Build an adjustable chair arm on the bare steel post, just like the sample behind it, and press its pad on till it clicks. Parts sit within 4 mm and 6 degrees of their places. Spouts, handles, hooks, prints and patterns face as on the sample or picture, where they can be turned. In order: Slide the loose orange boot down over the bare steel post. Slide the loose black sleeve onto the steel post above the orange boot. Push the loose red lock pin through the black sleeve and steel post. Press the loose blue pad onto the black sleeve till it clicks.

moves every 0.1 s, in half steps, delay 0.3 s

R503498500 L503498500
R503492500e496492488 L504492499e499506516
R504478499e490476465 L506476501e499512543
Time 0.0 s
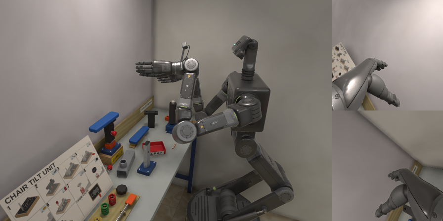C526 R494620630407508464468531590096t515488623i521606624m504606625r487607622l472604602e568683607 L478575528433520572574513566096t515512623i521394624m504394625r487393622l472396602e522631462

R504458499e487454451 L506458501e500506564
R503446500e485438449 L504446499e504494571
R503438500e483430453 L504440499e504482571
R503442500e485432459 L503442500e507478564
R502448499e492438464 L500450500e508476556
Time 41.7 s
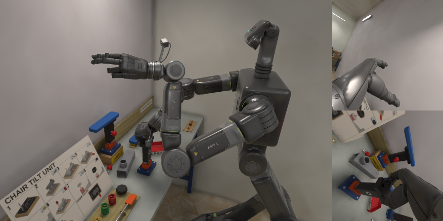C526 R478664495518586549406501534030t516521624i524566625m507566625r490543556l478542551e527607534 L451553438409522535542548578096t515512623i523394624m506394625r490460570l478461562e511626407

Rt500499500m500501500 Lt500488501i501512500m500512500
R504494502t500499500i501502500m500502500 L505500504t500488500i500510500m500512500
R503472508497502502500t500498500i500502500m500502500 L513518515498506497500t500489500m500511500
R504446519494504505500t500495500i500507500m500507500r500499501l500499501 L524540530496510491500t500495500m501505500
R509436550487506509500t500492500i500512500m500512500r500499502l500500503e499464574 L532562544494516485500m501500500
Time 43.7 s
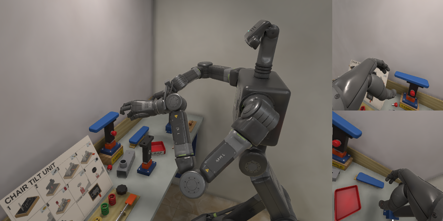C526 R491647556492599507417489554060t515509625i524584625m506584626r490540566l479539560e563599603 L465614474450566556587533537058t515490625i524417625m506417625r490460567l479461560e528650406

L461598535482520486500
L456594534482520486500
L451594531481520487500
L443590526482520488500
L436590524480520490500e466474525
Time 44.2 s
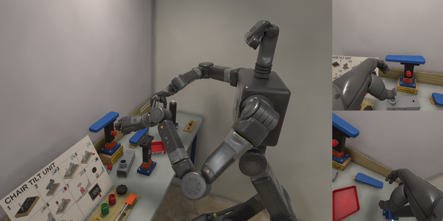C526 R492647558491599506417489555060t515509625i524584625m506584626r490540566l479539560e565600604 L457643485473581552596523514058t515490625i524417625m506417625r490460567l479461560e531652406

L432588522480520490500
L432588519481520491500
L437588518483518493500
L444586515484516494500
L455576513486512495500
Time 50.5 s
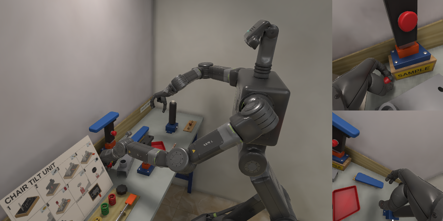C526 R492647558491599506417489555060t515509625i524584625m506584626r490540566l479539560e565600604 L431699494498596529598507481011t516469624i523451623m506434626r491459558l479459552e519644430

L552408470500536500500i500502499r500499499e498480425
L561416466502538499500
L572434460500540497500
L581452454500540497500
L590474450502540499500
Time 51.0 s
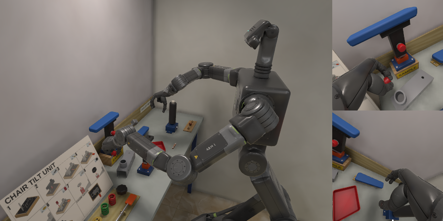C526 R492647557491599506417489555060t515509625i524584625m506584626r490540566l479539560e565600604 L441676488505596529590508458011t515469624i523451624m506434626r490458557l478458551e518641412

L593492448502540499500
L590514450502540499500
L585532454499540498500
L578554458499540498500
L569570463500540497500
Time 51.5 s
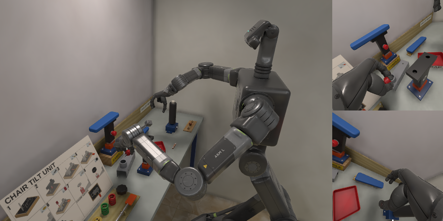C526 R492647557491599506417489555060t515509625i524584625m506584626r490540566l479539560e565600604 L462668476515595526572508431011t515469624i523451623m506434626r490458556l478458551e524639393

L558584468502538499500i499500500m499513495r500499499
L549590475502534499500
L538590480500526500500
L529582486500520500500
L519564492500514500500
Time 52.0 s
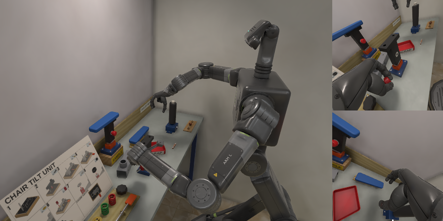C526 R492647557491599506417489555060t515509625i524584625m506584626r490540566l479539560e565600604 L478682467522595520548507412011t515469624i523451624m506434626r490458556l478458551e534642383

L511546495
L503522498
hold
L503498500498500501500
L503496500
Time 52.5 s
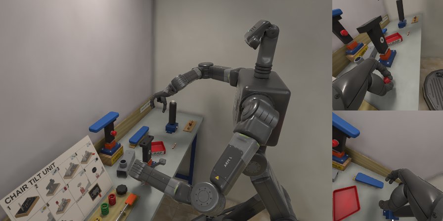C526 R491647557491599506417489555060t515509625i524584625m506584626r490540566l479539560e565600604 L484702464526595517533507406011t515469624i522450624m505434626r490457556l478458551e537647385

hold
hold
hold
Lt498486496i500501500m500513494
L502498499
hold
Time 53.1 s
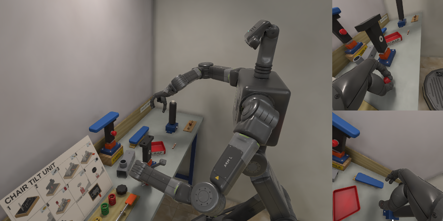C526 R492647557491599506417489555060t515509625i524584625m506584626r490540566l479539560e565600604 L484702464526595516533507406011t515469624i522450624m505434626r490457556l478458551e538647386

hold
L503500500500504500500
L503504500500506503500
L501506502498508504500
L503508500498506504500
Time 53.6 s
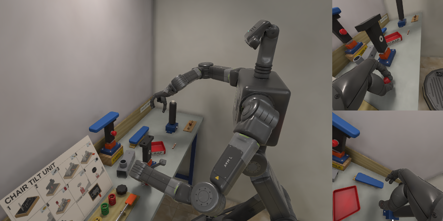C526 R492647557491599506417489555060t515509625i524584625m506584626r490540566l479539560e565600604 L484702464526595516533507406011t514469624i522451624m506435625r490457556l478458551e538647386

L503506500498506504500
L503506500498506504500
L503504500
L503502500498504501500
hold
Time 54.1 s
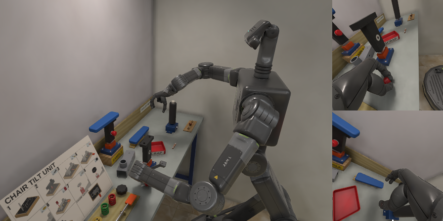C526 R491647557491599506417489555060t515509625i524584625m506584626r490540566l479539560e565600604 L484704464524596514528507404011t514469624i522451624m506435625r490457556l478458551e537648387

hold
Lt500489497m500510496
Lt500496499m500504499
Lt500501500i500499500m500499500
Lt500501500i500498500m500499500
Lt500502500i500497500m500498500
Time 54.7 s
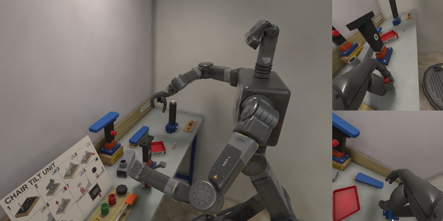C526 R491647557491599506417489555060t515509625i524584625m506584626r490540566l479539560e565600604 L484705464523597512525506403012t514469624i522451624m506434625r490457556l478458551e536648388

L502500499t500502500i500497500m500498500
Lt500506500i500492501m500495500r500501501l500501501
Lt500510500i500485501m500490500r500501502l500501504
Lt501514500i501481501m500486500r500502506l500501503
Lt501514500i501480501m501486500r500501504l501501506
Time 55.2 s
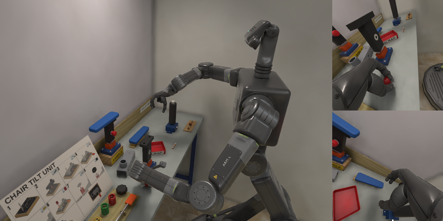C526 R492647557491599506417489555060t515509625i524584625m506584626r490540566l479539560e565600604 L484705464523597512525506403017t514472624i522448624m506432626r490457556l478458551e536648388

Lt500509500i501483500m501492499r500503504
Lt500504500m500498500r500502503l501501504
Lm500502500r500501503
hold
hold
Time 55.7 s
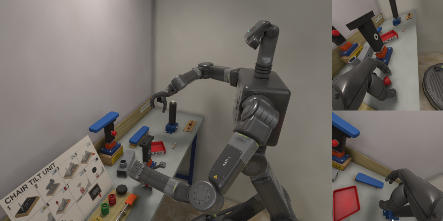C526 R492647557491599506417489555060t515509625i524584625m506584626r490540566l479539560e565600604 L484705464523597512525506403053t515488624i523424626m506415626r490459561l479460557e537648388

Lr500499501
hold
Lr500499501
L500492500
L498470497500500503500
L494442495
L495418496498496511500
L499412498494492519500
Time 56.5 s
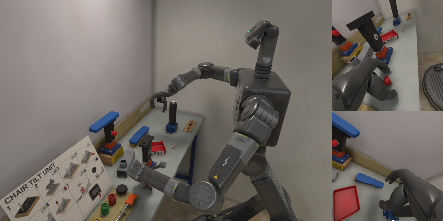C526 R492647557491599506417489555060t515509625i524584625m506584626r490540566l479539560e565600604 L484705464523597512525506403059t515490624i523417625m506416625r490460565l479461559e536648388

L507436503490490527500
L513466508486488532500
L520488510486488535500
L521494512486488535500
L521496512486488535500
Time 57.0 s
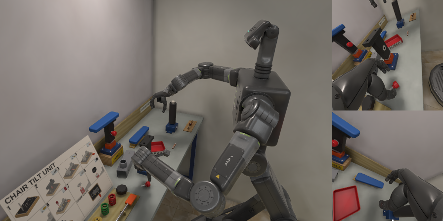C526 R492647557491599506417489555060t515509625i524584625m506584626r490540566l479539560e565600604 L483689463513599510528505404059t515490624i523417625m506416625r490460566l479461559e536642380

L521496512486486535500
L521496512483486534500
L518496512483486534500
L517496513481488536500
L517496513480488534500
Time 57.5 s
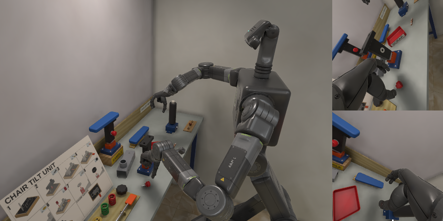C526 R492647557491599506417489555060t515509625i524584625m506584626r490540566l479539560e565600604 L486687465484599497537503407059t515490624i523417625m506416625r490460566l479461559e542644378

L518498512479488532500
L515498511479486532500
L511508509479486530500
L505518504481488526500
L498530497487494519500
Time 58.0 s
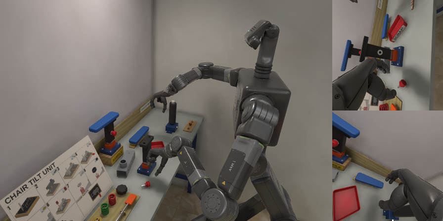C526 R492647557491599506417489555060t515509625i524584625m506584626r490540566l479539560e565600604 L490686468456587477547501412059t515490624i523417625m506416625r490460566l479461559e547653384

L493534493493496510500e508506504
L494524495
hold
hold
hold
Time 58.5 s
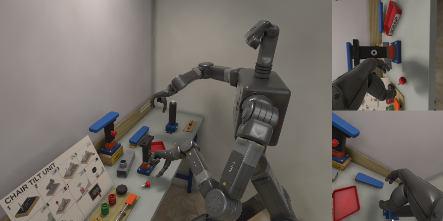C526 R492647557491599506417489555060t515509625i524584625m506584626r490540566l479539560e565600604 L490690468443574463554500416059t515490624i523417625m506416625r490460566l479461559e552659391

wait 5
L499500498
hold
hold
hold
L496512495500504500500t500494500i500505500m500506500
L490528490500510500500t500489500m500511500
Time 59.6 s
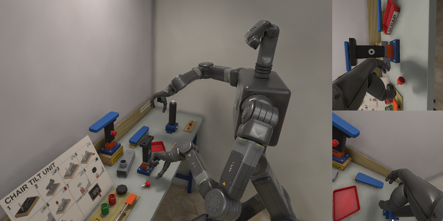C526 R492647557491599506417489555060t515509625i524584625m506584626r490540566l479539560e565600604 L489692468443573462555500416059t515490624i523417625m506416625r490460566l479461559e552659391

L485542486500510500500t500495500i500505500m500505500
L485544486501508502500t500496500i500505501m500505500
L486540488501506502500t500497500i500505500
L487532489t500500499i501500500m500501500
L490524493500502500500t500494499i500502499m500504499l500500499
L494520495500502500500t500499500i500501500m500501500l500500501
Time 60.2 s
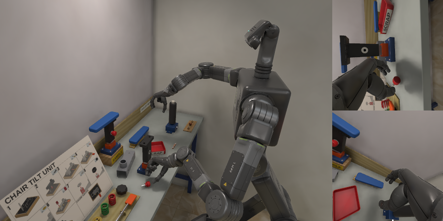C526 R492647557491599506417489555060t515509625i524584625m506584626r490540566l479539560e565600604 L486699466441573466550500413044t515482624i523423625m506424626r490460566l479461559e552658388

L498510497t500496500i500503500m500503499l500500499
Lt501491499i499506500m500504499r500500498l500500498
Lt500501500i500500501m500499500r500500501l500500501
Ll500500501
Li501497500
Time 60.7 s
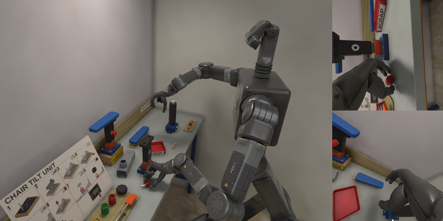C526 R492647557491599506417489555060t515509625i524584625m506584626r490540566l479539560e565600604 L484705465440573467548500412036t515478624i523427625m506428625r490460566l479461560e553658387

Lt500497501i501504500m500504501
Li501505500
Lt500495500m500505500
Lt500494500i500506500m500506500
Lt500495500i500506500m500506500
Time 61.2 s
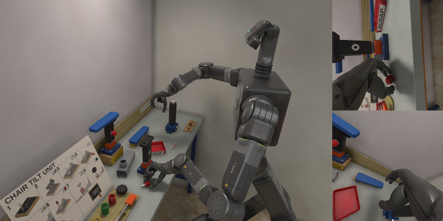C526 R492647557491599506417489555060t515509625i524584625m506584626r490540566l479539560e565600604 L484705464440573467548500412034t515478624i523429625m506428625r490460566l479461560e553658387

Lt500498500i500506500m500506500
Lt500493498i500504499m500504498r500500499
Lt501482494i499508497m500507496r500500497l500500498
Lt503472489i498512495m499511494l501500497
Lt503472489i498513495m499512494r500500497
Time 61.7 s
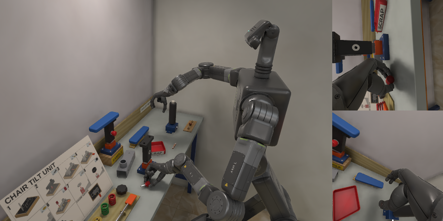C526 R492647557491599506417489555060t515509625i524584625m506584626r490540566l479539560e565600604 L484705465439573468548501412023t515473625i524435626m506436626r490460566l479461560e553658387

Lt503473490i498514495m499513494r500500497l501499497
hold
Lm500513495r500500497l500500498
Lr499500497l500500498
hold
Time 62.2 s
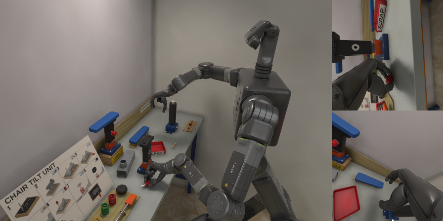C526 R492647557491599506417489555060t515509625i524584625m506584626r490540566l479539560e565600604 L484705465440573467548500412019t515470624i523435625m506436625r491460563l479461557e553658387

Lr500499497l500499498
L503484500499502498500
L505462504498504497500
L507444510495512496500t502478493i499512497m499511496r499499499l500499499
L513442518491520494500t501482494i499510497m499509496
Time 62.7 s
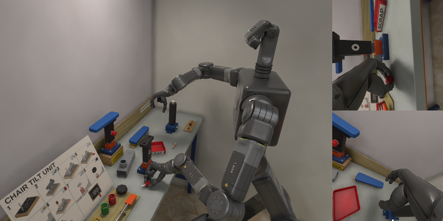C526 R492647557491599506417489555060t515509625i524584625m506584626r490540566l479539560e565600604 L484705464440573467548500412020t515470624i523436625m506436625r490460558l479460553e553658387

L521450522485526493500r500499499l500499499
L524460527484530492500t501481494r500498499
L524470527483534493500m500509497
L524476527483534493500
L524478527481534494500
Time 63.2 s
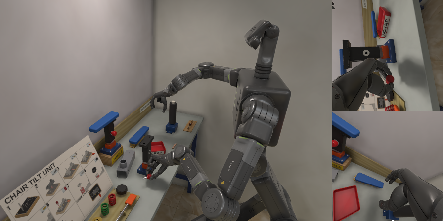C526 R492647557491599506417489555060t515509625i524584625m506584626r490540566l479539560e565600604 L486694468439573470537493407020t515471624i524436625m506436625r490458556l478458551e547654385

L525478529481534494500
L525478529480532497500
L525480529480532497500e461480521
L525480529480532497500
L524478527482534498500
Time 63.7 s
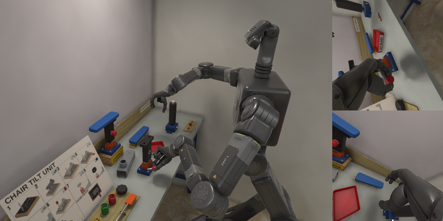C526 R492647557491599506417489555060t515509625i524584625m506584626r490540566l479539560e565600604 L492688475435572477508476403020t515471624i524436625m506437625r490457556l478458551e538649387

R502498499 L524478527483534500500
L520478528481532501500
L512480531482530503500
L501484529485526503500
L487488527490520503500
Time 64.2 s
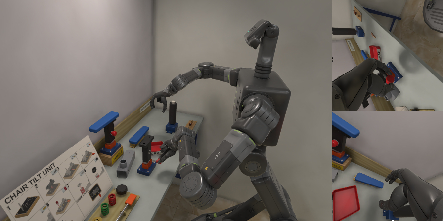C526 R492647557491599506417489555060t515509625i524584625m506584626r490540566l479539560e565600604 L498683482430570484480460410020t515471624i524436625m506437625r490457556l478458551e529644393

L476492522493512500500
L479494512
hold
L499498498
L502498499
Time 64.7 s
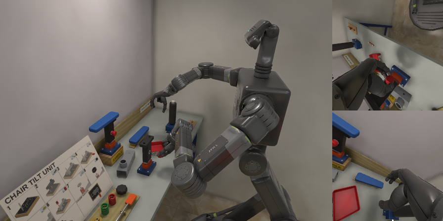C526 R492647557491599506417489555060t515509625i524584625m506584626r490540566l479539560e565600604 L497680490426567491464450421020t515471624i524436625m506437625r490457556l478458551e522641400

hold
hold
hold
hold
hold
hold
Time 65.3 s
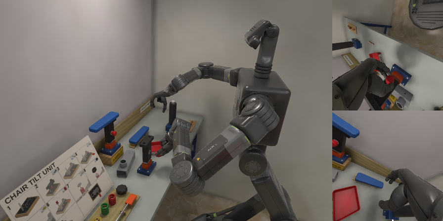C526 R492647557491599506417489555060t515509625i524584625m506584626r490540566l479539560e565600604 L495680490426567491464450421020t515471624i524436625m506437625r490457556l478458551e521640401

hold
L503498498
hold
L503498498
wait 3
L500498500501500502500
L494496502
L491496501501502502500
L490496503501502502500
L492498503
L491498504
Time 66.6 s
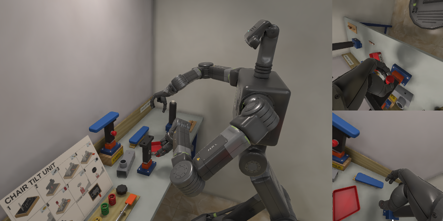C526 R492647557491599506417489555060t515509625i524584625m506584626r490540566l479539560e565600604 L495680490426567491464450421020t515471624i524436625m506437625r490457556l478458551e522641401

L491498504
L490498503
L490496503t502479493i498512496
L485496503t501476492i498513496m500510496
L481498504t501474490i498515495m500512495
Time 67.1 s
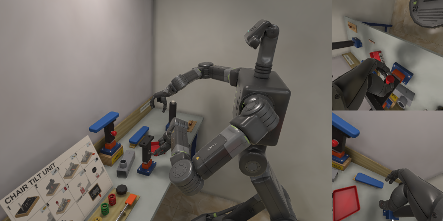C526 R492647557491599506417489555060t515509625i524584625m506584626r490540566l479539560e565600604 L492680492426567492464450421020t515471624i524436625m506437625r490457556l478458551e521640402

L478498504t500473490
L499500498500500500500m499511496
L500500497501500502500m499510496
hold
hold
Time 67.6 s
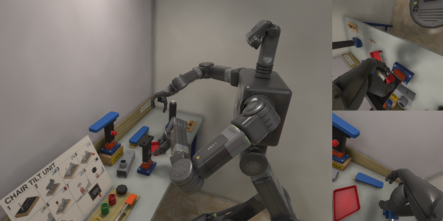C526 R492647557491599506417489555060t515509625i524584625m506584626r490540566l479539560e565600604 L492680492426567492463450421019t519470624i525436625m507438625r490457556l478458551e520640403

hold
hold
L496498498
L495498496
L493498497
